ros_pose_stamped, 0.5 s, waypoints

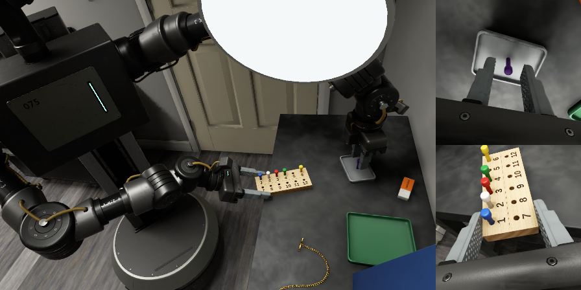R 461 345 18, 37 80 -47, 91 -42 0, 60. L 565 579 43, 0 0 -100, 91 -42 0, 32. Camera 879 117 654, -69 23 -69, 48 85 -20
right_pose: {position: {x: 0.4613, y: 0.3446, z: 0.0179}, orientation: {x: -0.724, y: -0.461, z: -0.434, w: 0.274}}
right_gripper: {position: 0.0596}
left_pose: {position: {x: 0.5648, y: 0.5789, z: 0.0429}, orientation: {x: -0.842, y: -0.540, z: 0.000, w: 0.002}}
left_gripper: {position: 0.0317}

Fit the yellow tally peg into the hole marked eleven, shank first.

right_pose: {position: {x: 0.4613, y: 0.3446, z: 0.0177}, orientation: {x: -0.724, y: -0.461, z: -0.434, w: 0.275}}
right_gripper: {position: 0.0485}
left_pose: {position: {x: 0.5346, y: 0.5264, z: 0.0737}, orientation: {x: -0.842, y: -0.540, z: -0.001, w: 0.001}}
